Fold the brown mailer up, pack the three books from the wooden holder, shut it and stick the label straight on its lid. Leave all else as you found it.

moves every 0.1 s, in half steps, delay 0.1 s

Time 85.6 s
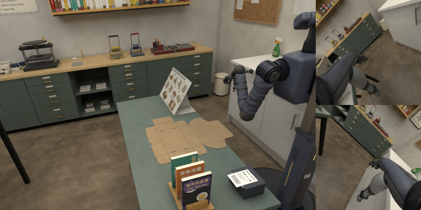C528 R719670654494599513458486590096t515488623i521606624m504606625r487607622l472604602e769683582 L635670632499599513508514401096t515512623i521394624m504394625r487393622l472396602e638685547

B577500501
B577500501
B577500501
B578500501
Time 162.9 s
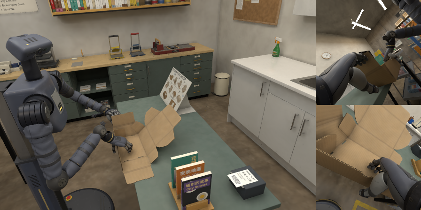C528 R430713505494599511596503527076t515501624i521591626m504594623r488586622l472588609e371687425 L413696561553547429472588538090t515504624i521396623m504402625r488401622l472401605e318655614

Li500502501
Li500503501
L508500498493498504500i500504501l500501501
L519500493481494511500i500504501
L526500489472492515500t500497501i500504501m500501500r500501500
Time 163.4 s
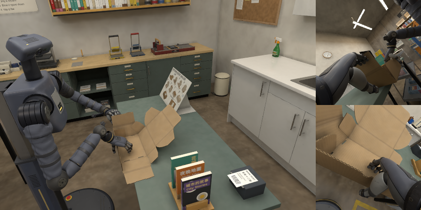C528 R430713505494599511596503527076t515501624i521591626m504594623r488586622l472588609e371687425 L413696561553545428470589534088t515505624i521400625m504402625r488401622l472401605e318655613

L528500488467490515500t500499500
L528500488467488515500t500498500r500502500l499500500
L526500489468488517500t500493501i500503501m500501500
L526500489468490517500t500488501i500506501m500503500r500502500
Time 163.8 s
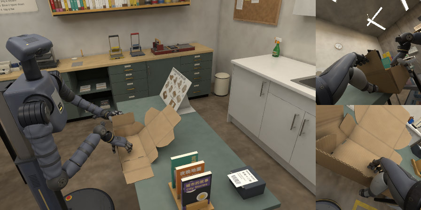C528 R430713505494599511596503527076t515501624i521591626m504594623r488586622l472588609e371687425 L419695558554533422458590509084t515502625i521404626m504402625r488402622l472404607e319661608

L528500488467490515500t500486501i500507501m500504500
L527500486467488515500t500490500i500505500l500499500
L527500486468488517500t499509499i500495499m501500500r500501500
L526500489469490519500i500493498m500499500
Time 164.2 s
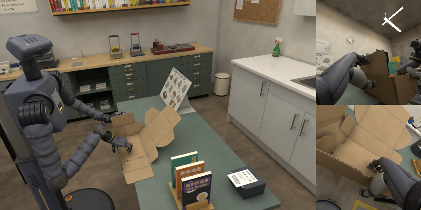C528 R430713505494599511596503527076t515501624i521591626m504594623r488586622l472588609e371687425 L424694555557520420448584484065t516488626i521411627m504406625r488404622l472404607e320667603

L530502491471490522500i500492498
L533506497478490525500t500506499i500494498m500498500r500499500l500499499
L534508503486492532500
L535510507489494537500t501503500i500496500m500497500r500497500l500498499
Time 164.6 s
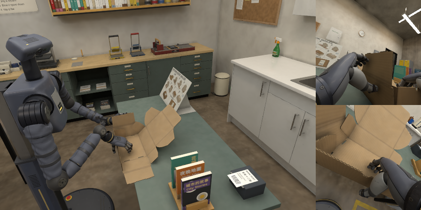C528 R430713505494599511596503527076t515501624i521591626m504594623r488586622l472588609e371687425 L430695554560514421437569465084t514502624i521402624m504404625r488404622l472404606e320671598

L536510509491494536500i500499501r500498500l500500501
L537510508491494536500t501502500m500497500r500497500l501500500
L537512508491494536500i500502501l500499499
L536510506492496537500t502500501i500500501m500498500r500498500l500496498
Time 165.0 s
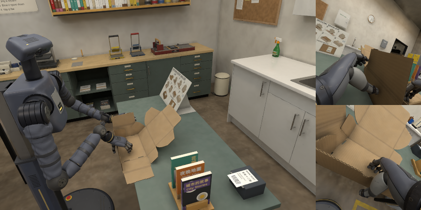C528 R430713505494599511596503527076t515501624i521591626m504594623r488586622l472588609e371687425 L437697556557525422423548458092t514508624i521400625m504401625r488401622l473405607e321669601

L535510507497496537500
L531510505501498537500t503498501i500499500m500498500r500498500l499495498
L525510503506502536500t503497501m500499500
L523510500508504537500m500499500
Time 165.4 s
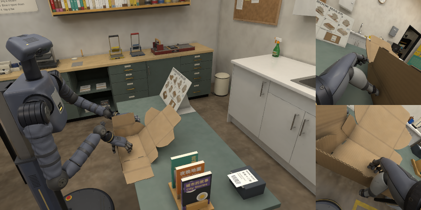C528 R430713505494599511596503527076t515501624i521591626m504594623r488586622l472588609e371687425 L443700557550538422413524457096t514510624i521399626m504399625r488399622l473400605e326665606

L523510500510506536500t503497501i500499500m500499500r500499500
L521512499510506536500t503498501i500499500r500499500l500499499
L522512501512506535500t503498501m500499500
L522512501512506535500i500499500m500499500r500499500
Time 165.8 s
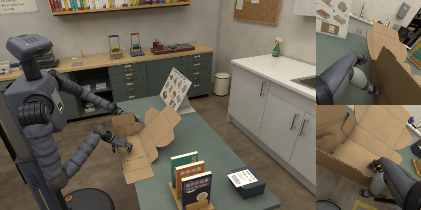C528 R430713505494599511596503527076t515501624i521591626m504594623r488586622l472588609e371687425 L447703557534554423408503462096t515510624i521398625m504398625r488398622l472399604e338654615

L523512503513504537500t503498501m500499500r500499500l500501501
L521512499510508536500t503499501m500498500r500498500l500501501
L522512494508514533500l500500501
L522510494506522525500t503499500i500498499l500498499e572454496
